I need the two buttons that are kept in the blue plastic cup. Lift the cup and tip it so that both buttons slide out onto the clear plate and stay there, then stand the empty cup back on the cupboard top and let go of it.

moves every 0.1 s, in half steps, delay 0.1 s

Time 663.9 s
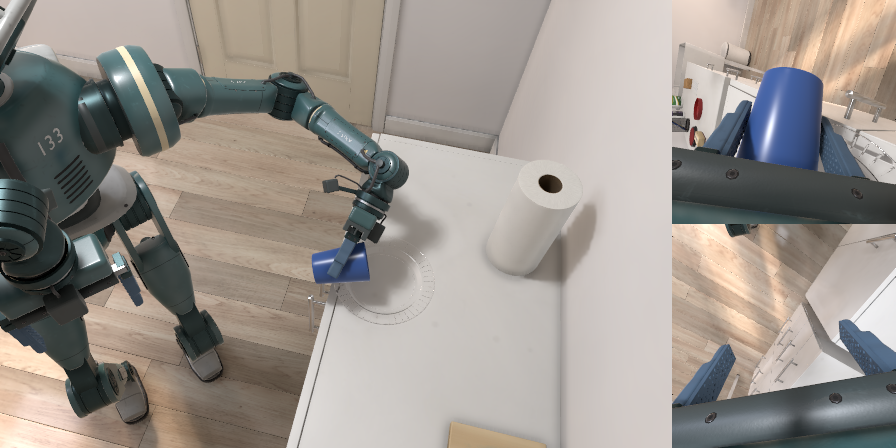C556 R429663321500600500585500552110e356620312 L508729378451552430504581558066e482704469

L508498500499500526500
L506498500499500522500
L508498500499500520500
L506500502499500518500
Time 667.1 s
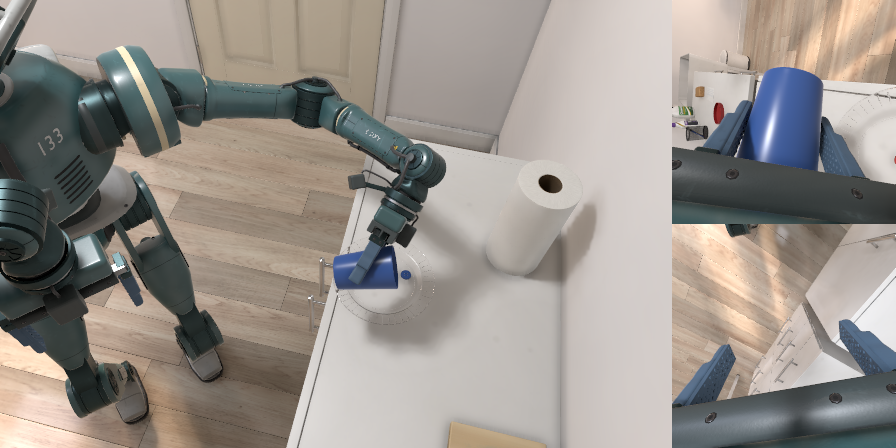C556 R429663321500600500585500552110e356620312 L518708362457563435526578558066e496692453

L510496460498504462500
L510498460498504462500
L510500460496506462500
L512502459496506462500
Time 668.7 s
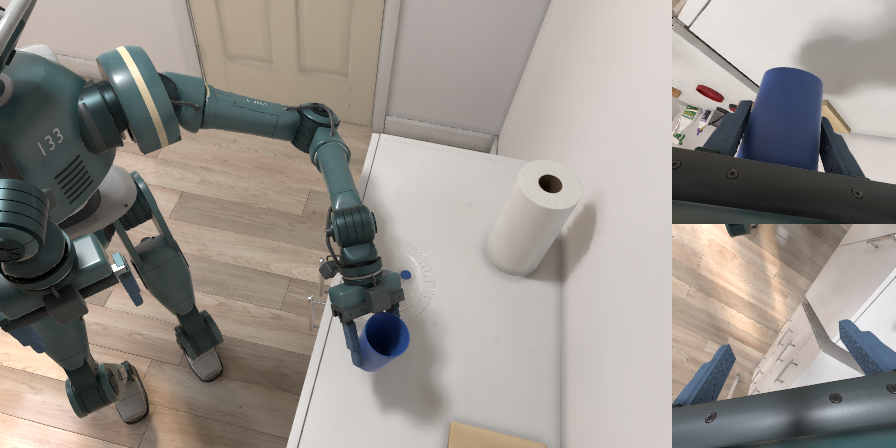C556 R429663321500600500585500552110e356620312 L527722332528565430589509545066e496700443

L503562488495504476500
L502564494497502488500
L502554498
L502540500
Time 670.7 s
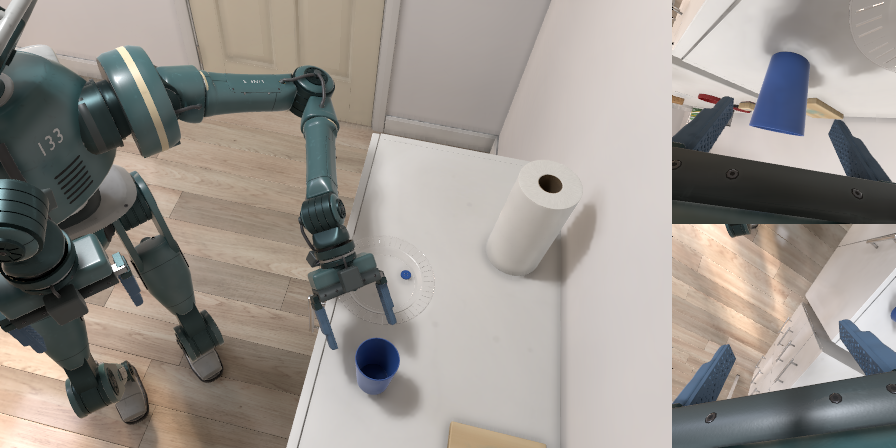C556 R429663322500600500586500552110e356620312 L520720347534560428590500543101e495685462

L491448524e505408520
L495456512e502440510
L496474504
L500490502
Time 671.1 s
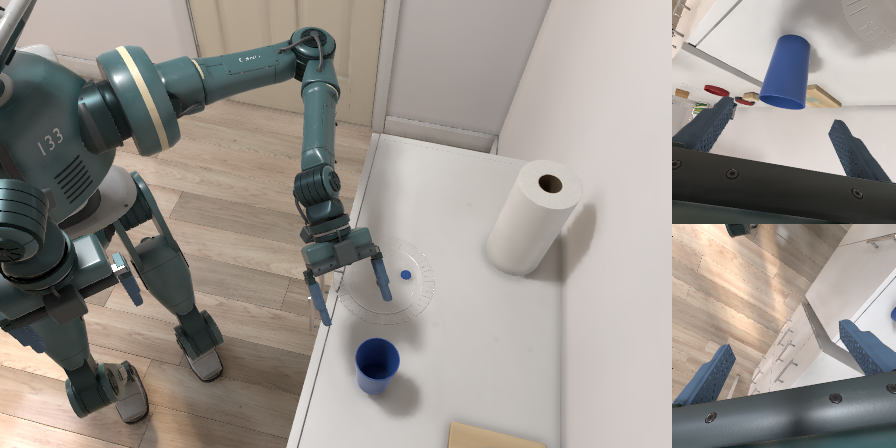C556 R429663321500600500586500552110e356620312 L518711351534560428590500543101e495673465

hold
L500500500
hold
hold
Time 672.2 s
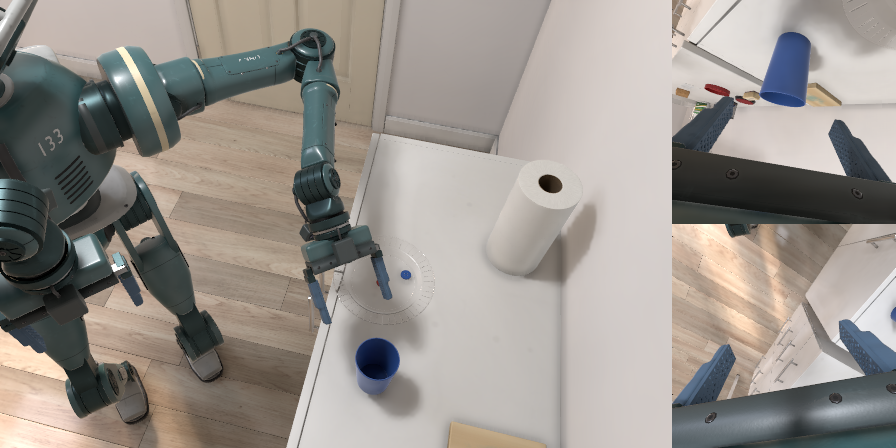C556 R429663321500600500585500552110e356620313 L518710351534560428590500543101e495674465

hold
hold
hold
hold
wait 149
done
